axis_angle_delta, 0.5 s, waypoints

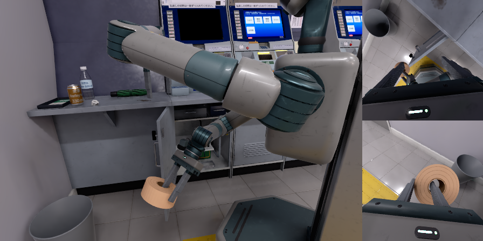R 409 260 501, 20 67 -71, 96 -28 0, 51. L 627 25 834, 0 0 -100, 0 -100 0, 128. Camera 23 676 986, 56 -76 -32, -81 -58 -4

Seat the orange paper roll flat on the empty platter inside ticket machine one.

right position: 0.0 0.0 -3.9; rotation: -0.58 -0.68 0.45 0.7; gripper: 4.1
left position: 0.0 0.0 -4.1; rotation: 0.83 0.43 -0.35 0.1
